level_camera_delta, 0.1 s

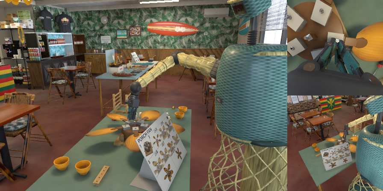R -101 586 1459, -16 98 -10, -53 0 85, 9. Base. Camera 1491, -1 27 96, 100 2 0

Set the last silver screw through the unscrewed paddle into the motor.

R499502499500500500491 B500500500
